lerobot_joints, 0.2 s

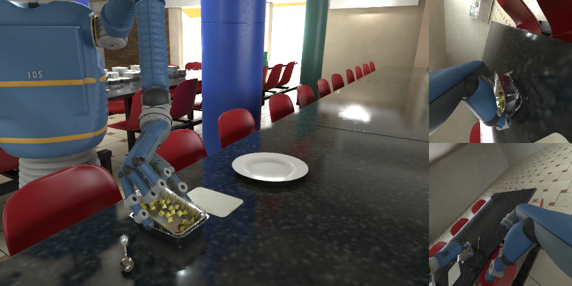R joints 120 44 39 125 -4 27 13, 656 -54 1016, 11 87 -47, 96 -22 -16, 154, tips 26 -17 196, 37 167 199, 7 168 200, -22 168 194. L joints 120 19 -3 97 151 -30 132, 811 454 822, 45 44 -78, -70 71 -1, 73, tips 27 -7 198, 27 -141 200, 11 -72 101, -19 -69 90. Torso joints 251. Camera 1534 434 1228, -93 18 -31, 19 98 0
{"right_j1.pos": 120.0, "right_j2.pos": 43.9, "right_j3.pos": 39.1, "right_j4.pos": 124.8, "right_j5.pos": -4.3, "right_j6.pos": 26.7, "right_j7.pos": 12.8, "right_grip.pos": 100, "right_thumb_x.pos": 26.3, "right_thumb_y.pos": -17.3, "right_thumb_z.pos": 196.4, "right_index_x.pos": 37.1, "right_index_y.pos": 167.0, "right_index_z.pos": 198.5, "right_middle_x.pos": 7.0, "right_middle_y.pos": 167.8, "right_middle_z.pos": 199.6, "right_ring_x.pos": -22.1, "right_ring_y.pos": 168.4, "right_ring_z.pos": 193.7, "left_j1.pos": 120.2, "left_j2.pos": 18.9, "left_j3.pos": -2.7, "left_j4.pos": 97.0, "left_j5.pos": 151.2, "left_j6.pos": -29.9, "left_j7.pos": 131.8, "left_grip.pos": 48, "left_thumb_x.pos": 26.6, "left_thumb_y.pos": -7.5, "left_thumb_z.pos": 198.2, "left_index_x.pos": 26.8, "left_index_y.pos": -140.5, "left_index_z.pos": 199.6, "left_middle_x.pos": 11.0, "left_middle_y.pos": -72.2, "left_middle_z.pos": 101.2, "left_ring_x.pos": -19.3, "left_ring_y.pos": -69.0, "left_ring_z.pos": 90.3, "t1.pos": 251.1}

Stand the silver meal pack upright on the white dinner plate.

{"right_j1.pos": 120.1, "right_j2.pos": 43.9, "right_j3.pos": 39.0, "right_j4.pos": 124.9, "right_j5.pos": -4.3, "right_j6.pos": 26.8, "right_j7.pos": 12.8, "right_grip.pos": 100, "right_thumb_x.pos": 26.3, "right_thumb_y.pos": -17.3, "right_thumb_z.pos": 196.4, "right_index_x.pos": 37.1, "right_index_y.pos": 167.0, "right_index_z.pos": 198.5, "right_middle_x.pos": 7.0, "right_middle_y.pos": 167.8, "right_middle_z.pos": 199.6, "right_ring_x.pos": -22.1, "right_ring_y.pos": 168.4, "right_ring_z.pos": 193.7, "left_j1.pos": 121.0, "left_j2.pos": 16.5, "left_j3.pos": -4.5, "left_j4.pos": 99.2, "left_j5.pos": 154.4, "left_j6.pos": -33.7, "left_j7.pos": 129.7, "left_grip.pos": 38, "left_thumb_x.pos": 26.9, "left_thumb_y.pos": -15.9, "left_thumb_z.pos": 198.9, "left_index_x.pos": 27.2, "left_index_y.pos": -133.2, "left_index_z.pos": 200.4, "left_middle_x.pos": 11.0, "left_middle_y.pos": -71.7, "left_middle_z.pos": 101.8, "left_ring_x.pos": -18.9, "left_ring_y.pos": -68.6, "left_ring_z.pos": 90.5, "t1.pos": 251.1}
